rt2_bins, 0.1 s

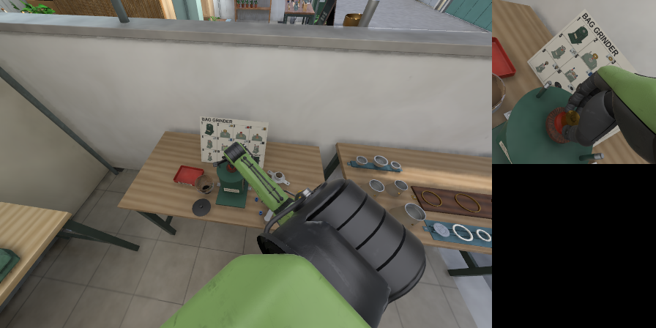R 531 -309 237, -2 -5 -100, 92 -40 0, 18, tips 15 27 124, 24 60 125, 6 61 125, -10 42 56. Base. Head -40 53. Camera 107 -48 893, 46 -38 -80, -64 -77 0

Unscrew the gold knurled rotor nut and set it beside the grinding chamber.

0 128 128 130 123 130 137 246 128 128 128 128 128 128 128 128 128 128 128 128 128 128 128 128 128
